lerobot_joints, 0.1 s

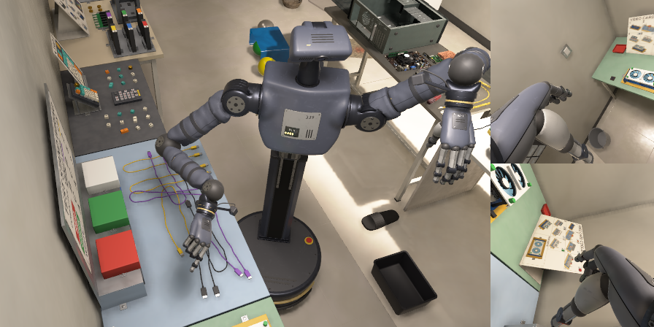R joints 12 50 -30 125 -7 -66 21, 539 -310 243, 47 -51 -72, 87 38 30, 72, tips 15 -12 123, 15 105 124, 6 44 74, -10 40 66, -21 39 60. L joints -3 135 39 91 123 -80 28, 451 302 704, 0 0 -100, -100 0 0, 96, tips 15 12 123, 21 -106 124, 4 -106 125, -13 -107 122, -28 -104 102. Torso joints 822. Base. Camera 1191 -116 1423, -67 -4 -74, -11 99 5
{"right_j1.pos": 12.2, "right_j2.pos": 49.7, "right_j3.pos": -29.6, "right_j4.pos": 125.0, "right_j5.pos": -6.6, "right_j6.pos": -65.8, "right_j7.pos": 20.6, "right_grip.pos": 75, "right_thumb_x.pos": 15.1, "right_thumb_y.pos": -12.3, "right_thumb_z.pos": 123.0, "right_index_x.pos": 15.5, "right_index_y.pos": 105.5, "right_index_z.pos": 123.8, "right_middle_x.pos": 5.9, "right_middle_y.pos": 43.7, "right_middle_z.pos": 74.3, "right_ring_x.pos": -9.9, "right_ring_y.pos": 40.0, "right_ring_z.pos": 66.2, "right_little_x.pos": -21.1, "right_little_y.pos": 39.0, "right_little_z.pos": 59.9, "left_j1.pos": -2.9, "left_j2.pos": 135.5, "left_j3.pos": 39.0, "left_j4.pos": 91.3, "left_j5.pos": 123.5, "left_j6.pos": -80.1, "left_j7.pos": 28.2, "left_grip.pos": 100, "left_thumb_x.pos": 15.0, "left_thumb_y.pos": 12.0, "left_thumb_z.pos": 123.1, "left_index_x.pos": 21.1, "left_index_y.pos": -105.7, "left_index_z.pos": 124.2, "left_middle_x.pos": 4.0, "left_middle_y.pos": -106.2, "left_middle_z.pos": 125.3, "left_ring_x.pos": -12.6, "left_ring_y.pos": -106.9, "left_ring_z.pos": 121.5, "left_little_x.pos": -28.2, "left_little_y.pos": -104.4, "left_little_z.pos": 102.2, "t1.pos": 821.9, "forward.pos": 0.0, "left.pos": 0.0, "turn_left.pos": 0.0}

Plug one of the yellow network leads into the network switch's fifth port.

{"right_j1.pos": 5.1, "right_j2.pos": 47.9, "right_j3.pos": -22.7, "right_j4.pos": 125.5, "right_j5.pos": -3.8, "right_j6.pos": -71.5, "right_j7.pos": 34.2, "right_grip.pos": 75, "right_thumb_x.pos": 14.9, "right_thumb_y.pos": -12.0, "right_thumb_z.pos": 123.1, "right_index_x.pos": 15.7, "right_index_y.pos": 105.6, "right_index_z.pos": 124.2, "right_middle_x.pos": 5.9, "right_middle_y.pos": 43.7, "right_middle_z.pos": 74.2, "right_ring_x.pos": -10.0, "right_ring_y.pos": 40.3, "right_ring_z.pos": 66.2, "right_little_x.pos": -21.4, "right_little_y.pos": 39.2, "right_little_z.pos": 60.1, "left_j1.pos": -2.9, "left_j2.pos": 135.5, "left_j3.pos": 39.0, "left_j4.pos": 91.3, "left_j5.pos": 123.5, "left_j6.pos": -80.1, "left_j7.pos": 28.1, "left_grip.pos": 100, "left_thumb_x.pos": 15.0, "left_thumb_y.pos": 12.0, "left_thumb_z.pos": 123.1, "left_index_x.pos": 21.1, "left_index_y.pos": -105.7, "left_index_z.pos": 124.2, "left_middle_x.pos": 4.0, "left_middle_y.pos": -106.2, "left_middle_z.pos": 125.3, "left_ring_x.pos": -12.6, "left_ring_y.pos": -106.9, "left_ring_z.pos": 121.5, "left_little_x.pos": -28.2, "left_little_y.pos": -104.4, "left_little_z.pos": 102.2, "t1.pos": 821.7, "forward.pos": 0.0, "left.pos": 0.0, "turn_left.pos": 0.0}
